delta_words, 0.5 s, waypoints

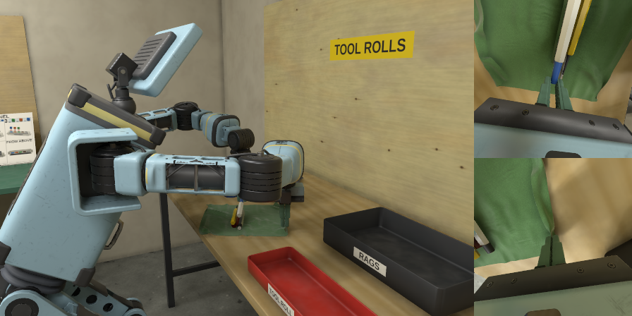R 136 473 1086, 0 100 1, 100 0 -7, 2. L 7 452 1259, 0 100 0, -100 0 9, 11. Base. Camera 501, -1 24 97, 100 2 0

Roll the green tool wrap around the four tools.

R left 1 away 1 cw 1 close 1 L down 6 near 2 tipaway 0 close 3 B500500500
